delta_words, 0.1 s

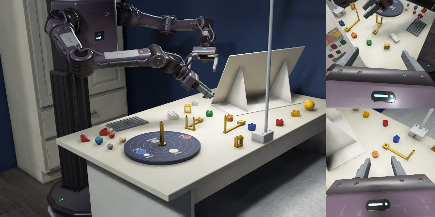R 176 473 1628, 77 63 -4, -5 0 -100, 51. L 167 422 1880, -22 57 -79, -96 0 27, 110. Base. Camera 604, -1 31 95, 100 3 0

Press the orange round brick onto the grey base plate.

R right 40 down 30 away 18 ccw 5 L tipaway 0 B500500500
